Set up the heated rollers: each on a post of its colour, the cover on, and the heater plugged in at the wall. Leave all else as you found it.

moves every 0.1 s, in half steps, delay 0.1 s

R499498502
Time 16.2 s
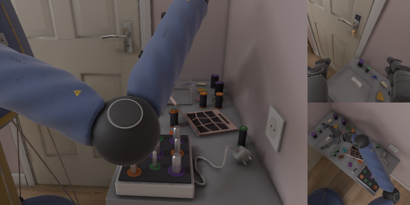C524 R506555505471548583587477543152t500408677i515590678m485590678e483554344

B496500500
B485500500
R493496503 B471500500
B458500501
B448500501
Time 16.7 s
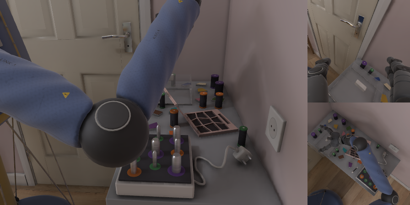C524 R495555505471547583587477543152t500408677i515590678m485590678e472554344

B441500501
B439500501
B440500501
B445500500
B455500500
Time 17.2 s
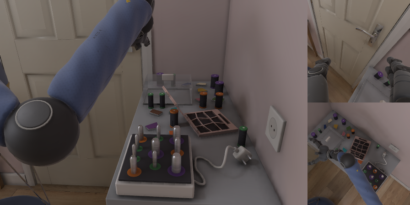C524 R464555506471547583587477543152t500408677i515590678m485590678e442554346

B467500500
B481500500
hold
hold
hold
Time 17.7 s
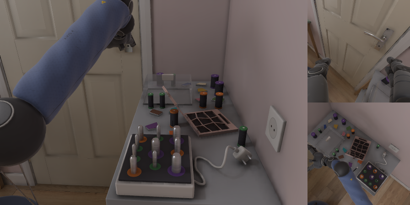C524 R456555506471547583587477543152t500408677i515590678m485590678e433555346

hold
hold
hold
hold
hold
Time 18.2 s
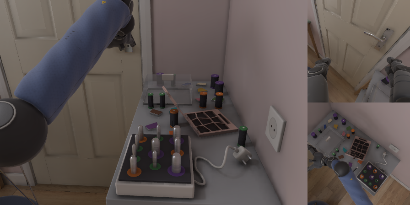C524 R455555506471547583587477543152t500408677i515590678m485590678e433554346

R508478498502496487500t500508500i500492500m500492500
R522460495503492473500t500512500i500488500m500488500
R540468490504488457500t500511500i500489500m500489500
R552494486505484446500t500509499i500490499m500490499
R556508484505482441500t500507499i500489499m500489499
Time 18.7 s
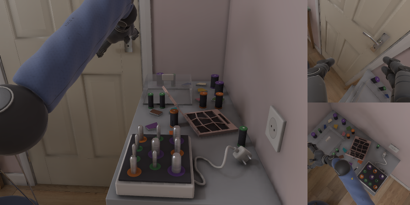C524 R463550504478552583573452549132t500422677i515576678m485576679e435546344

R553512485503482440500t500506500i500489500m500489500
R548514486501482441500t500506500i500488500m500488500
R546512487499480440500t500507500i500488500m500488500e499464480
R544512488496478440500t500508500i500488500m500488500e499464483
R541512489495478442500t500508500i500488500m500488500e500466486
